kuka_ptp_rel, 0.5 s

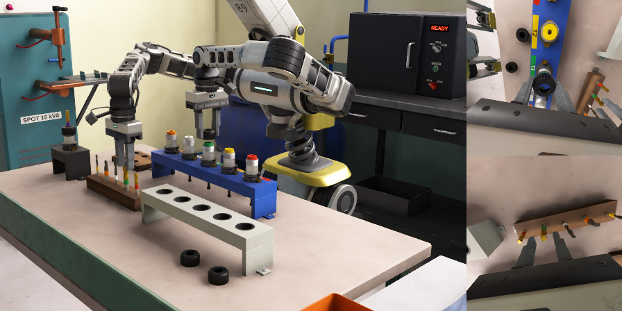R joints 107 18 -111 72 -69 81 -133, 528 -89 111, 0 0 -100, 5 -100 0, 35. L joints 116 16 -94 111 -65 84 -1, 316 -1 179, 0 0 -100, 100 -7 0, 41. Torso joints 347. Base. Camera 1236 1234 561, -61 -74 -28, -77 63 0

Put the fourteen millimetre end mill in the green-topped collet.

R: PTP_REL {A1 -2.92, A2 -0.55, A3 -2.72, A4 0.17, A5 -1.11, A6 -4.45, A7 0.26}
R: GRIP(0.0)
L: PTP_REL {A1 -2.22, A2 -0.12, A3 -2.20, A4 1.75, A5 -3.16, A6 -2.49, A7 1.20}
L: GRIP(31.2)
